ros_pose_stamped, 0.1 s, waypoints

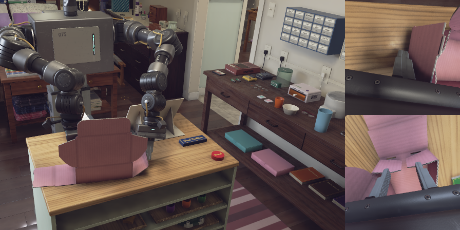R 644 -185 77, 3 6 -100, -98 21 -1, 53. L 702 75 48, 32 -22 -92, -26 -96 13, 0. Base. Camera 1722 -448 771, -77 47 -43, 49 87 7
right_pose: {position: {x: 0.6444, y: -0.1851, z: 0.0766}, orientation: {x: -0.628, y: 0.778, z: 0.014, w: 0.028}}
right_gripper: {position: 0.0530}
left_pose: {position: {x: 0.7016, y: 0.0751, z: 0.0477}, orientation: {x: 0.973, y: -0.120, z: 0.174, w: 0.090}}
left_gripper: {position: 0.0000}
base: {forward: 0.0000, left: 0.0000, turn_left: 0.000}

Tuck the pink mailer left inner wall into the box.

right_pose: {position: {x: 0.6417, y: -0.1859, z: 0.0646}, orientation: {x: -0.627, y: 0.778, z: 0.014, w: 0.023}}
right_gripper: {position: 0.0536}
left_pose: {position: {x: 0.6977, y: 0.0520, z: 0.0658}, orientation: {x: 0.976, y: -0.115, z: 0.175, w: 0.058}}
base: {forward: 0.0000, left: 0.0000, turn_left: -0.001}
